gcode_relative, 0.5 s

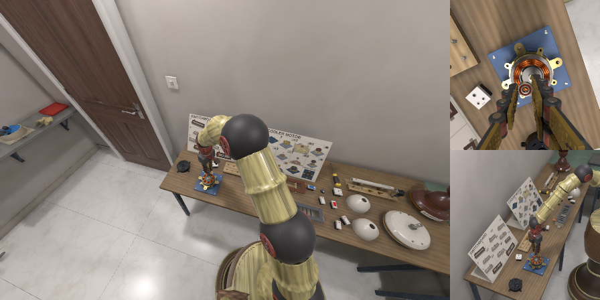R 556 335 151, 0 -1 -100, -82 57 -1, 19. Base. Camera 54 203 958, 64 4 -77, 7 -100 0

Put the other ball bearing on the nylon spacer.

G91 G1 X-7.1 Y9.3 Z-3.4 A0.0 B0.0 C0.0 S0.0
